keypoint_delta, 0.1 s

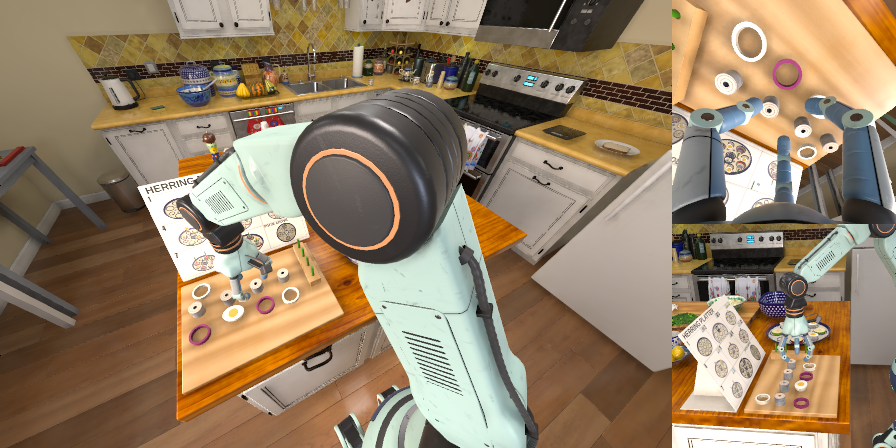R -222 507 310, 1 100 1, -84 1 -54, 56, tips 0 -36 147, 31 18 147, -31 18 147. Base. Camera 616, 0 70 72, 100 0 0

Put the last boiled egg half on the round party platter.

R470517473495501502501499493t500500500i500500500m500500500 B500500500
